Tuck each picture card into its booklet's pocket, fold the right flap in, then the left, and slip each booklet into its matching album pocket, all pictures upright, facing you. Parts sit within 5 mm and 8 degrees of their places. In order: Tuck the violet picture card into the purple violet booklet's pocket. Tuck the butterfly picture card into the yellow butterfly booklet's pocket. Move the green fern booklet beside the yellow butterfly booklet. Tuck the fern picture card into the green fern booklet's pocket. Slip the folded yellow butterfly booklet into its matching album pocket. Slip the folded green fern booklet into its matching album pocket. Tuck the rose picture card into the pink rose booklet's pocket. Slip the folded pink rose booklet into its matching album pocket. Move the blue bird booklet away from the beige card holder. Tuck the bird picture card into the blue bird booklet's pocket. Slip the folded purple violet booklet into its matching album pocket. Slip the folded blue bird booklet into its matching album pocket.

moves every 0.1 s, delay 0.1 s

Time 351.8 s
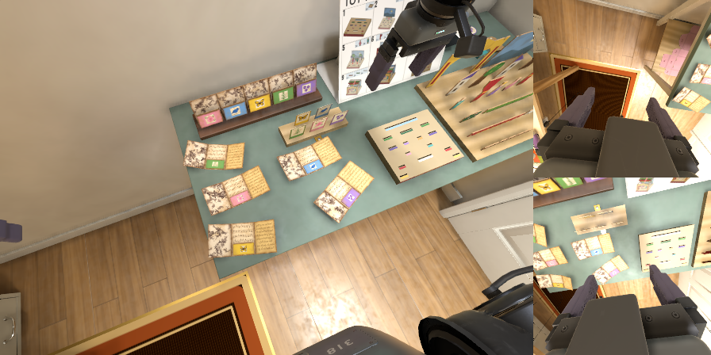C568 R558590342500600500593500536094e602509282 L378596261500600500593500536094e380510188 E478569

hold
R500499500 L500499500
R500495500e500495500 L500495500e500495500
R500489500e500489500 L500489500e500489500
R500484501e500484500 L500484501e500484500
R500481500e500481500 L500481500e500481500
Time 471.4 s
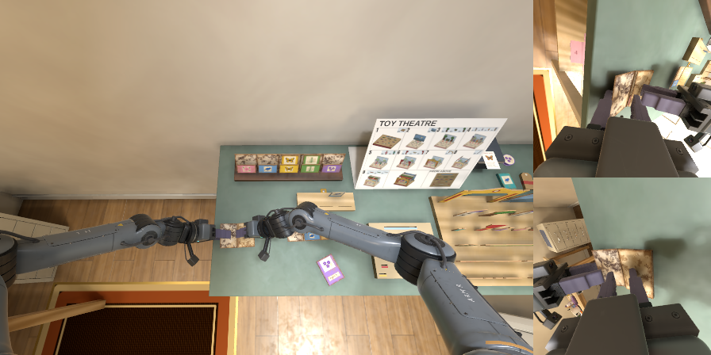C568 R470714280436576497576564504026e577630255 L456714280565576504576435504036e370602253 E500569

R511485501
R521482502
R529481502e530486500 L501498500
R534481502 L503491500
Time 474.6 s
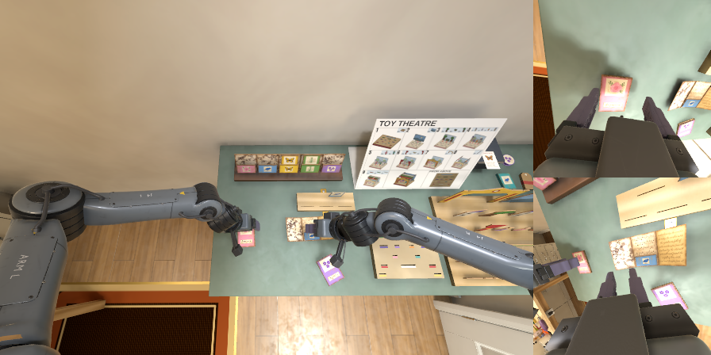C568 R534690281465593515594535501026e623601240 L475708286517599501598483505080e399601278 E500569

R519495500502502496500 L496498506499500517500e539496517
R511498500501501498500 L498498504499500511500e527498510
hold
L498501500500500501500
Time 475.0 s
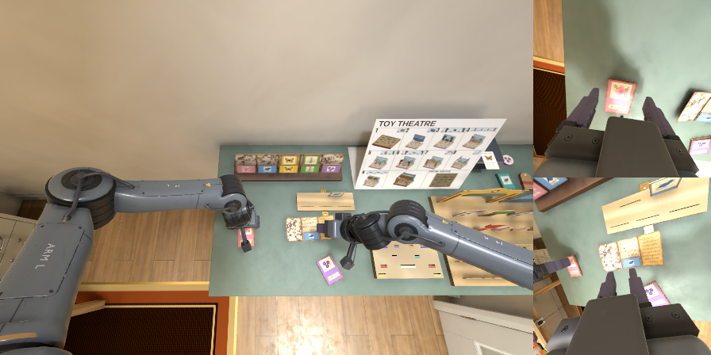C568 R539689281469594518595531500026e625598238 L474708287501600500600499505080e410600282 E500569

R499500500 L500500500500500501500
L501500499
hold
hold
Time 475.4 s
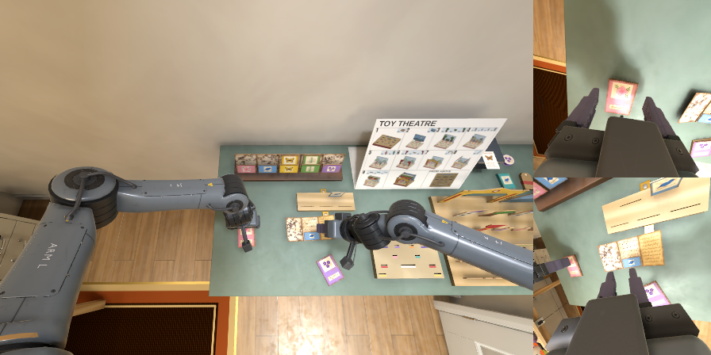C568 R539689281469594518595531500026e625598238 L474708287500600500600500505080e411600282 E500569

hold
L501510500
L501520500
L501521499
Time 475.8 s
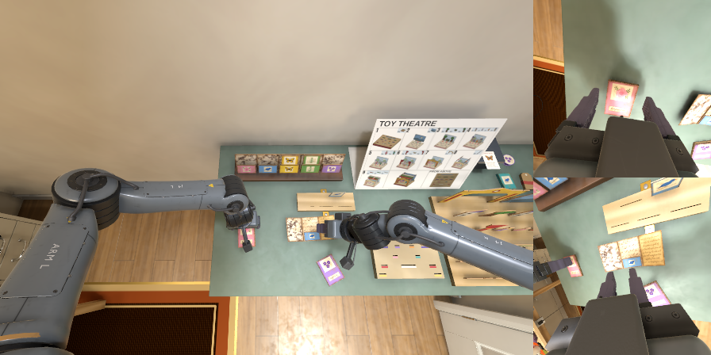C568 R539689281469594518595531500026e625598238 L474711287500600500600500505080e411601282 E500569

L501517501
L500514501500499499500e500513493
L500511500e498513492
L499507499500500500500e499508495
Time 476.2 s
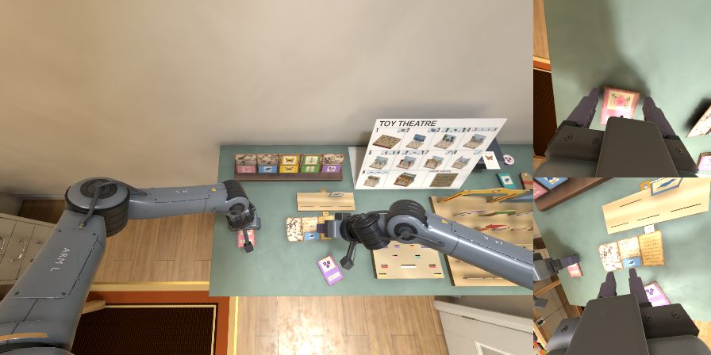C568 R539688281469594518595531500026e625598239 L474719287500600500600500506080e413607279 E500569

hold
hold
L500499500500500500481
hold
hold
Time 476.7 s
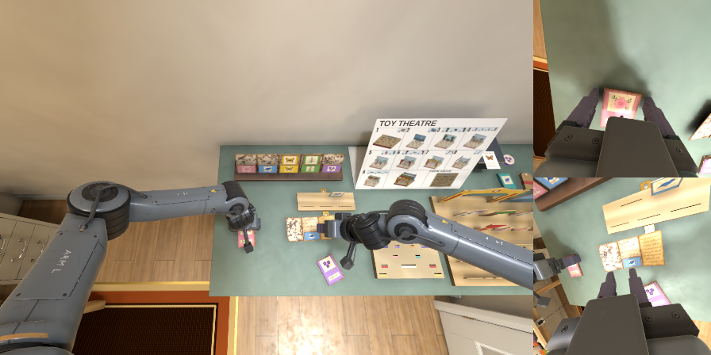C568 R539688281469594518595531500026e625598238 L474719287500600500600500506080e413608278 E500569

hold
hold
hold
L500499501
L500490504502500498497
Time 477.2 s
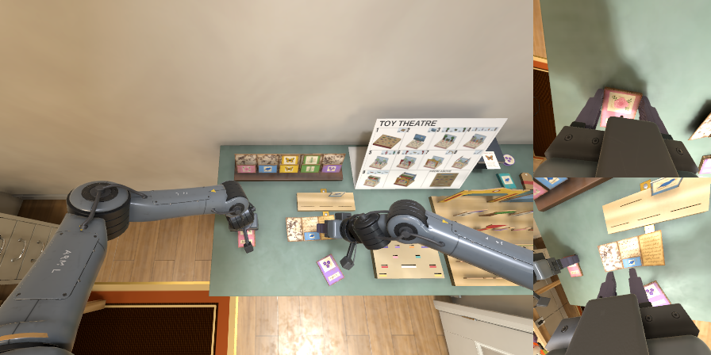C568 R539688281469594518595531500026e625598238 L474719287500600500600500506064e413608278 E500569

L500482509504501495497
L499482516508503491500
L500485522511504488500
L499486525512503486500e466488492
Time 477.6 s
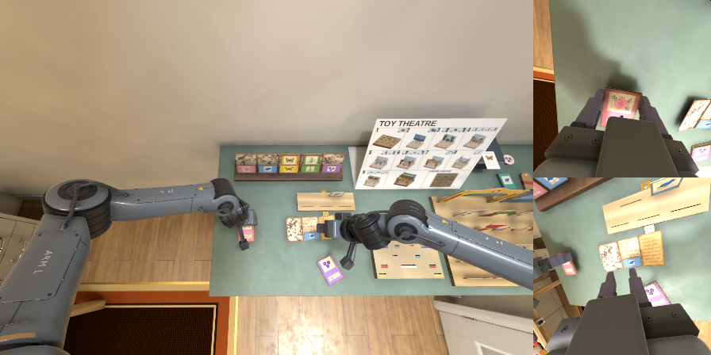C568 R539688281469594518595531500026e625598238 L474712292510599508599490502064e405605278 E500569

L500485527513503486500
L500483531515502488500
L500482534516501490506
L499480537518499494500e485493494
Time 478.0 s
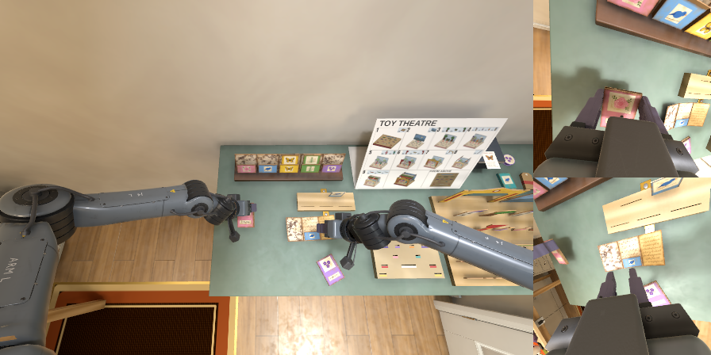C568 R539688281469594518595531500026e625598238 L474704307530590530595470494064e390600273 E500569

L499479538519497497500e493495498
L500479539518495500500e499497501
L500481537517495503500e505499504
L500482535517495506500e511499507
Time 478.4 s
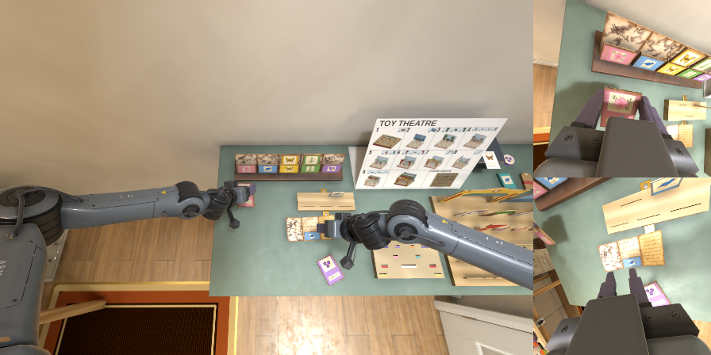C568 R539688281469594518595531500026e625598238 L474695324529579555595472491064e389598273 E500569

L500483531516495509500e516500510
L501484528514494512500e520500512
L500486525512494513500e523501512
L500488523511495512500
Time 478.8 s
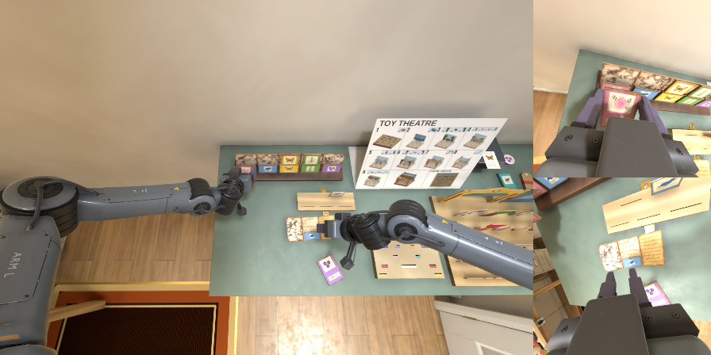C568 R539688281469594518595531500026e625598238 L474689335514569571599487494064e394598277 E500569

L499490519509495511500
L500494511506497506500
L500498504502499502500
hold
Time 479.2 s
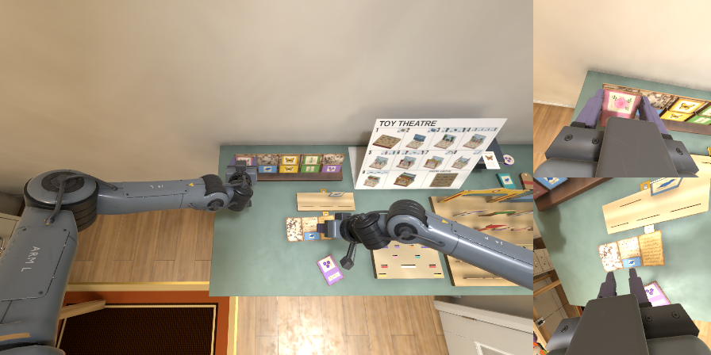C568 R539688281469594518595531500026e625598238 L474686342502562579600500498064e402598280 E500569

L500500500
hold
hold
L500496509508500500500
L500492518515499500500
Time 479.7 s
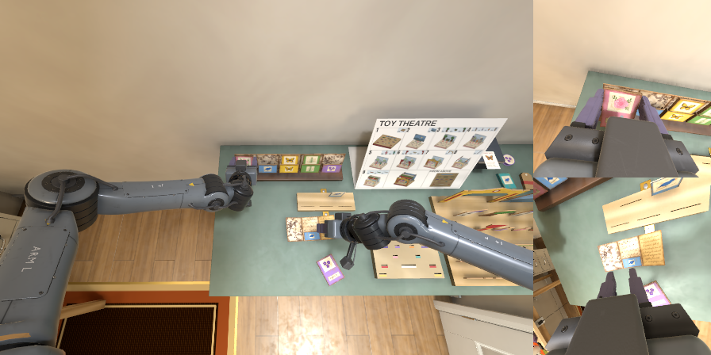C568 R539688281469594518595531500026e625598238 L474685342501561580600500499064e402599280 E500569

L500490522517499500500
L500493521517499500500
L499500516513500500500
L500507508507500500500
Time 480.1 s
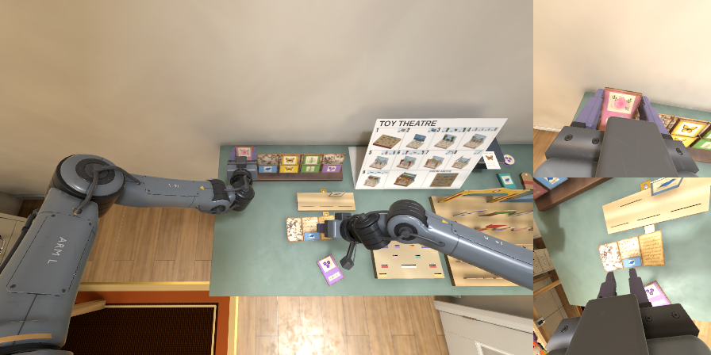C568 R539688281469594518595531500026e625598238 L474683352501537593600500500064e416595286 E500569

L500512501e512507499
L501515496e510507498
L500518494500500500500
L500521492
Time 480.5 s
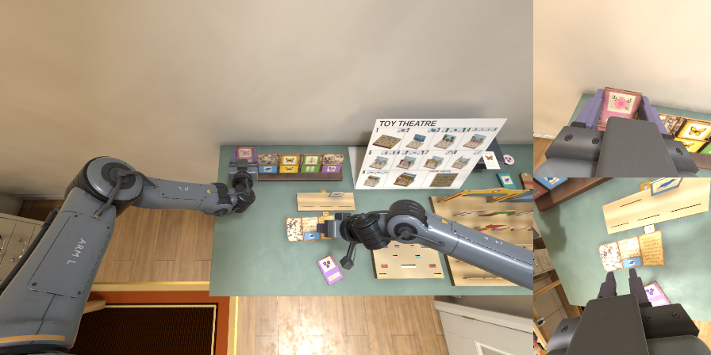C568 R539689281469594518595531500026e625598238 L474688352500535594600499500064e420597285 E500569

L500520492
L500517494
L500510497
hold
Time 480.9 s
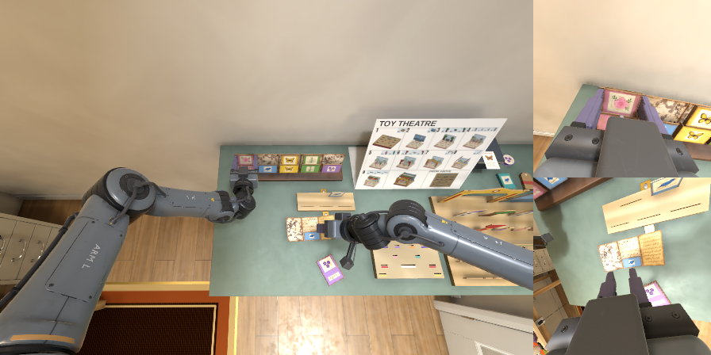C568 R539689281469594518595531500026e625598238 L474696349500535594600499500064e424603283 E500569

hold
L500500499500500500510
L500500499500500500508
hold
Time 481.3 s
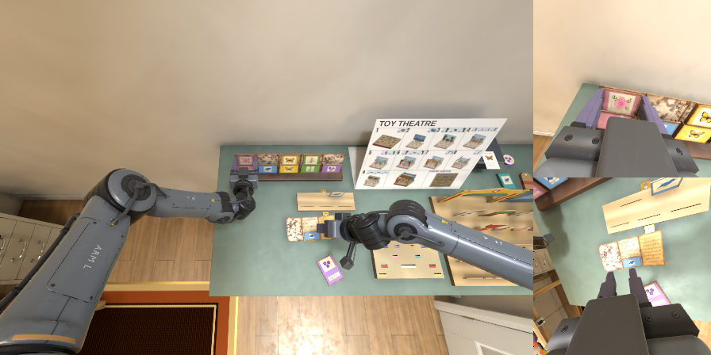C568 R539689281469594518595531500026e625598238 L474696349500535594600499500064e424604283 E500569

hold
R502500500 L500499499
R513500500 L500496489
R526500500 L501494479499501501522
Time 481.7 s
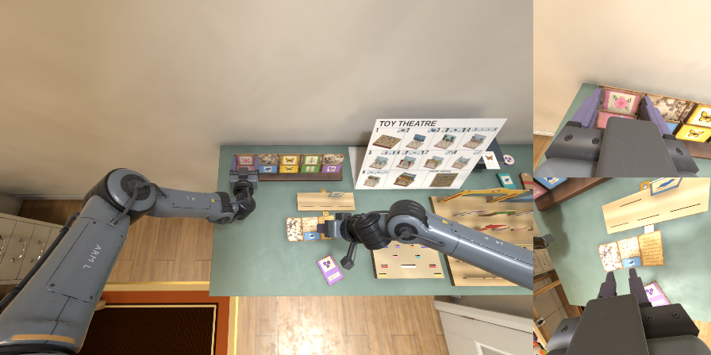C568 R540689281469594518595531500026e625598238 L474696348500535594600499500072e424604283 E500569

R536500500 L507496474496506504500
R538500500 L513501474492512508500
R531500500 L517504475489515510500e487491503
R521500500 L518506475488516511500e482498499
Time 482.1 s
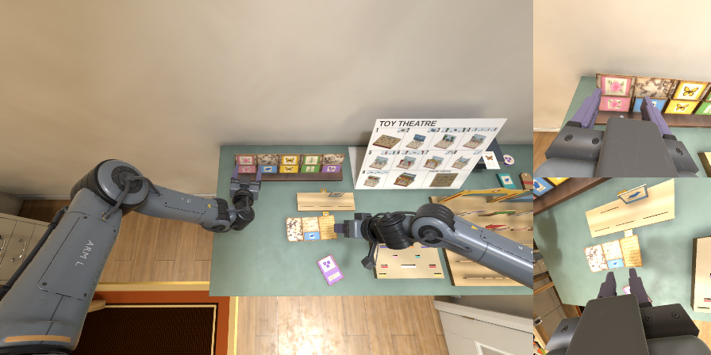C568 R555689281469594518595531500026e631591231 L478695337508544590599507487077e422599285 E500569

R511500500 L517506476488516511500e478502495
L518506476488516511500e477506492
L518506476488516511500e478510490
L519506475488516511500e485507493
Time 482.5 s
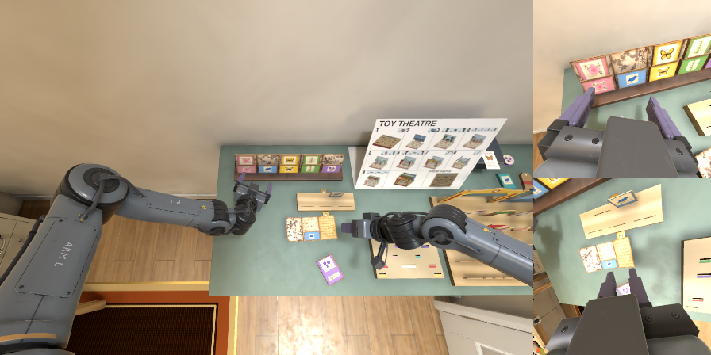C568 R559688281469594518595531500026e633588228 L487698324520563575589520459094e410600282 E500569

L519506476488517511500
L519506477488517511500
L518506476488516511500
L519507475488516511500
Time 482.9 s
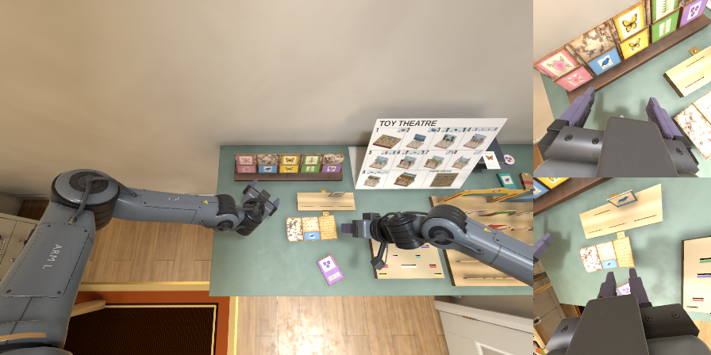C568 R559688281469594518595531500026e633588228 L495700314525579556571525434094e410601281 E500569

L518507476488516511500e520500505
L518506476488516511500e525498506
L518506476488516511500e529500505
L518507475487516512500e533501504
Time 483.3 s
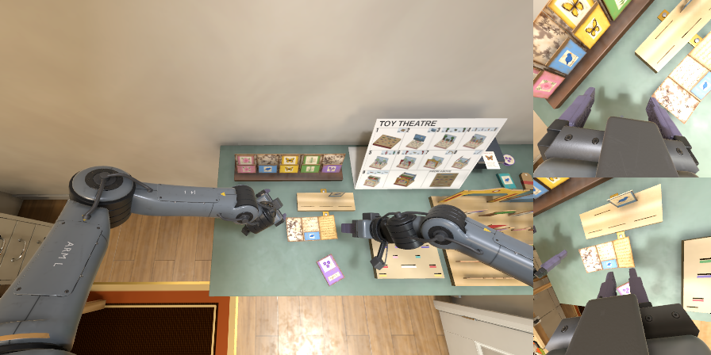C568 R559688281469594518595531500026e633588228 L503703303522591535548521415094e420602283 E500569

L518507475488516512500e537500504
L518506476488516511500e540499502
L518506476488516511500
L518506476488516511500
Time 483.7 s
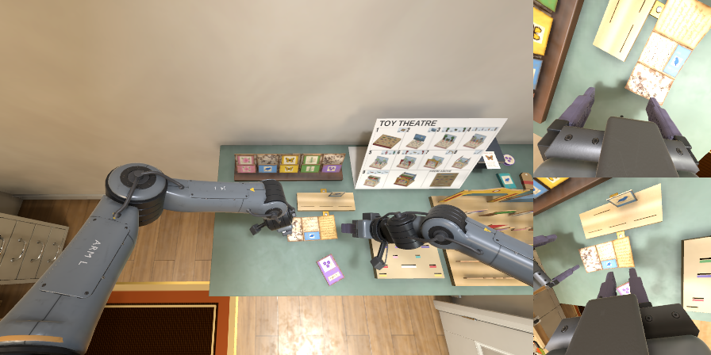C568 R559688281469594518595531500026e633588228 L509706294513598516526512404094e433601284 E500569

L517506478490514510500
L513504483492511509500
L507502490495507505500
hold
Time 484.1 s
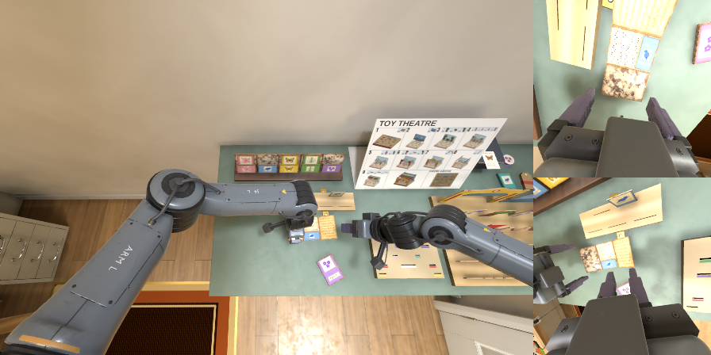C568 R559688281469594518595531500026e633588228 L516708285501600501506501400094e450602281 E500569

L499500500
hold
hold
hold
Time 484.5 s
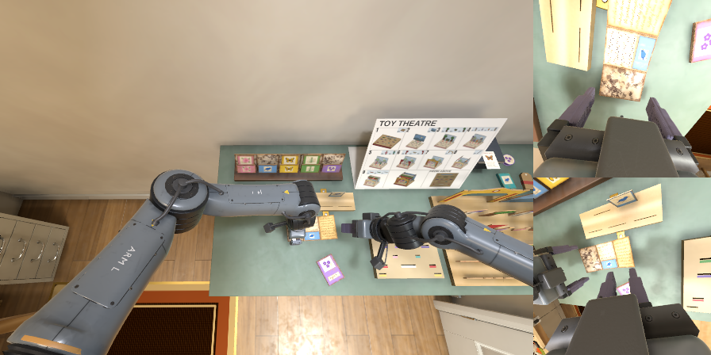C568 R559688281469594518595531500026e633588228 L516708285501600500505500400094e452602281 E500569

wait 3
L500507501
L499514501500501501500
L499515500
L500512500
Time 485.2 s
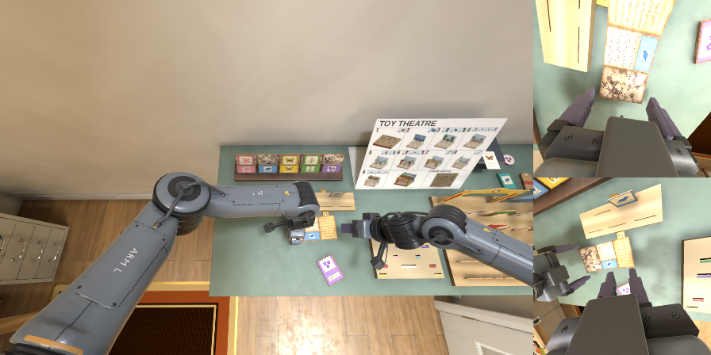C568 R559688281469594518595531500026e633588228 L516712285500600500504500400094e454604279 E500569

L500510500
L500509500
L500509499
L500508500
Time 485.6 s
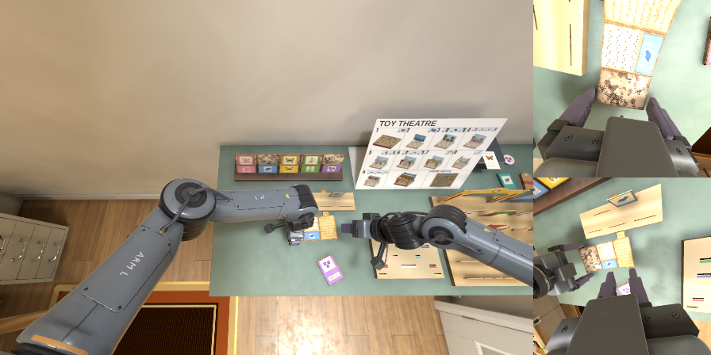C568 R559688281469594518595531500026e633588228 L516716285500600500504500400094e455606277 E500569

hold
hold
L500500500500500500492
hold
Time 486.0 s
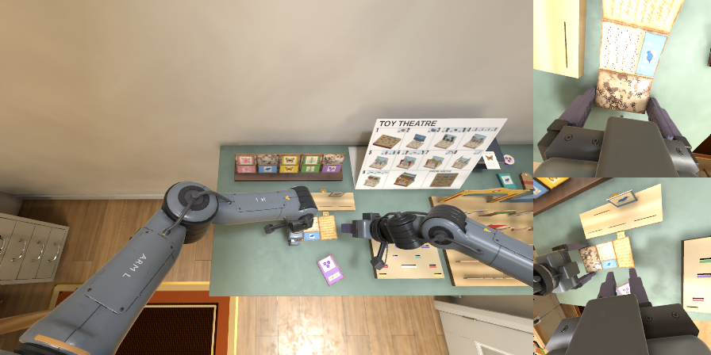C568 R559688281469594518595531500026e633588228 L516718285500600500504500400094e456607277 E500569

hold
hold
hold
hold
L500499500500500500496
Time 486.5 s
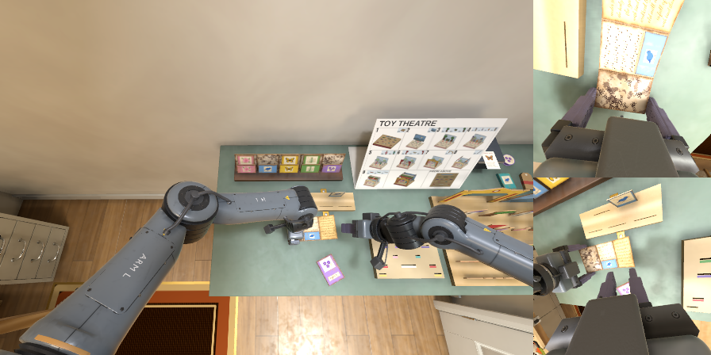C568 R559688281469594518595531500026e633588228 L516718285500600500504500400088e456607277 E500569

L500492500
L500483501
L500477501e493486510
L499476500e494485510
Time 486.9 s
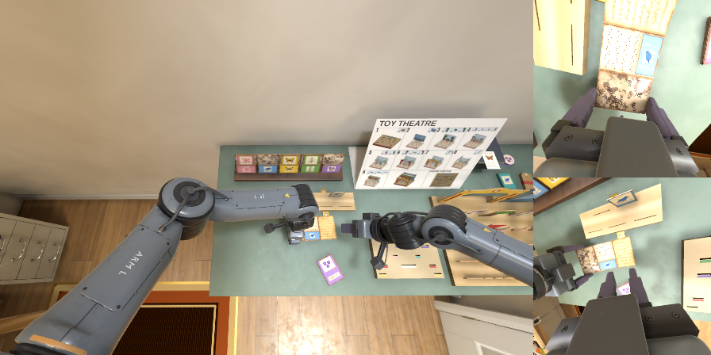C568 R559688281469594518595531500026e633588228 L516713285500600500504500400088e454605278 E500569

L497476497
L493478493499500502500
L483486483499502507500
L476495474500503510500
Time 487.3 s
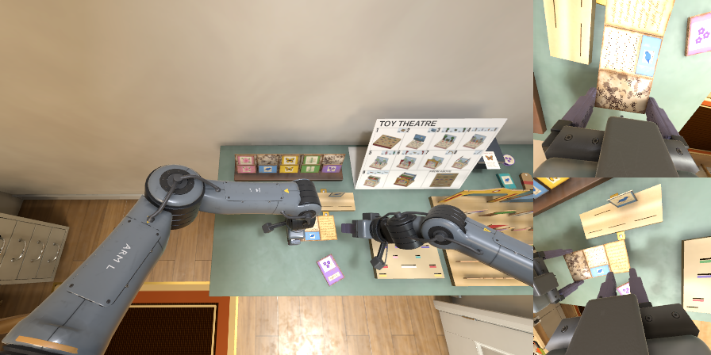C568 R559688281469594518595531500026e633588228 L513703283497600500504500400088e451600282 E500569

L477499474500503509500
L482499481500502507500
R500500501 L490499491499501505500
L497500496
